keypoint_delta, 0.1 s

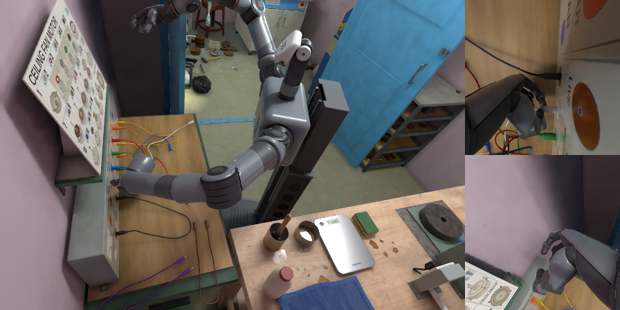R -279 444 949, -56 57 -61, -60 24 77, 18, tips 17 23 107, 26 70 109, 6 44 75, -13 40 66. L -289 885 591, -69 51 51, -45 -86 25, 0, tips 13 -35 107, 24 -53 110, 6 -44 69, -13 -41 61. Base. Camera 951, 12 74 66, 99 -16 0

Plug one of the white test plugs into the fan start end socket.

R497501499498502504503500497t500501500i500500500m500500500r500500500 L495499499499499499499499499t505494498i499510494m500500500r500500500 B500500500
